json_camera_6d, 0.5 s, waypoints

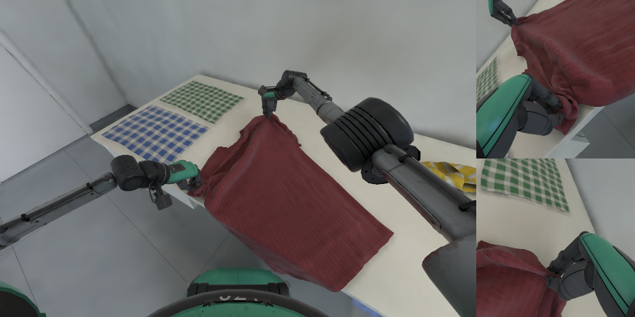R 128 -200 721, 1 64 77, -37 -71 59, 0, tips 14 32 124, 21 46 124, 3 48 126, -12 47 122, -28 49 109. L -148 97 536, 4 61 79, -70 58 -41, 0, tips 13 -41 124, 21 -53 126, 3 -53 126, -13 -51 122, -29 -53 110. Base. Head 0 43. Camera 1291, 0 -64 -77
{"right": {"position": [0.128, -0.200, 0.721], "rotation": [-0.927, 0.293, -0.234, -0.375, -0.712, 0.594], "gripper": 0.000, "thumb": [0.014, 0.032, 0.124], "index": [0.021, 0.046, 0.124], "middle": [0.003, 0.048, 0.126], "ring": [-0.012, 0.047, 0.122], "little": [-0.028, 0.049, 0.109]}, "left": {"position": [-0.148, 0.097, 0.536], "rotation": [0.711, 0.541, -0.450, -0.703, 0.578, -0.415], "gripper": 0.000, "thumb": [0.013, -0.041, 0.124], "index": [0.021, -0.053, 0.126], "middle": [0.003, -0.053, 0.126], "ring": [-0.013, -0.051, 0.122], "little": [-0.029, -0.053, 0.110]}, "base": [0.000, 0.000, 0.000], "head": [-0.001, 0.752]}

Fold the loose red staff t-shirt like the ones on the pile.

{"right": {"position": [0.128, -0.200, 0.721], "rotation": [-0.927, 0.293, -0.234, -0.375, -0.712, 0.594], "gripper": 0.000, "thumb": [0.019, 0.067, 0.108], "index": [0.019, 0.029, 0.115], "middle": [0.005, 0.037, 0.120], "ring": [-0.012, 0.048, 0.122], "little": [-0.028, 0.050, 0.109]}, "left": {"position": [-0.148, 0.097, 0.536], "rotation": [0.710, 0.541, -0.450, -0.703, 0.578, -0.415], "gripper": 0.037, "thumb": [0.015, -0.021, 0.124], "index": [0.021, -0.072, 0.125], "middle": [0.004, -0.073, 0.125], "ring": [-0.013, -0.074, 0.122], "little": [-0.028, -0.075, 0.109]}, "base": [0.000, 0.000, 0.000], "head": [-0.001, 0.752]}
